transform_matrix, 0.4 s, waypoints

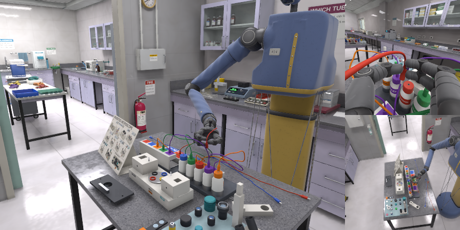R 730 -129 231, 85 52 -4, 52 -85 5, 3, tips 0 -10 158, 15 15 158, -15 17 160. Base. Camera 1669 498 690, -71 -65 -27, -68 74 -1
matrix: 0.009 0.524 0.852 0.730 0.068 -0.850 0.522 -0.129 0.998 0.053 -0.044 0.231; gripper: 0.003; thumb: 0.000 -0.010 0.158; index: 0.015 0.015 0.158; middle: -0.015 0.017 0.160
base: 0.000 0.000 0.000

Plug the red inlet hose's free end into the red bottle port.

matrix: 0.024 0.816 0.578 0.702 0.112 -0.576 0.810 -0.128 0.993 0.045 -0.105 0.249; gripper: 0.000; thumb: 0.000 -0.005 0.155; index: 0.015 0.014 0.158; middle: -0.015 0.011 0.157
